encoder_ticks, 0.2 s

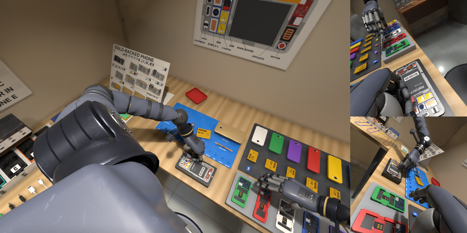R joints 26 25 -35 85 84 -76 -73, 460 -65 89, -4 26 -97, -13 96 26, 96, tips 15 -12 123, 21 106 124, 4 106 125, -13 107 122, -28 104 102. L joints 16 63 -53 101 97 -47 -55, 342 240 30, -22 -10 -97, -35 94 -1, 0, tips 18 -34 106, 19 -56 108, 7 -43 71, -10 -40 63, -21 -39 57. Torso joints 814. Base. Head 51 51. Camera 98 59 715, 39 49 -78, 78 -62 0
2345,2333,1648,3018,2999,1183,1218,96,15,-12,123,21,106,124,4,106,125,-13,107,122,-28,104,102,2229,2761,1450,3199,3157,1518,1427,0,18,-34,106,19,-56,108,7,-43,71,-10,-40,63,-21,-39,57,814,0,0,2048,2633,2629

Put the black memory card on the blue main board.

2345,2333,1648,3018,2999,1183,1217,96,15,-12,123,21,106,124,4,106,125,-13,107,122,-28,104,102,2222,2750,1448,3183,3159,1523,1412,0,18,-34,105,19,-55,107,7,-43,71,-10,-40,63,-21,-39,58,814,0,0,2048,2632,2629
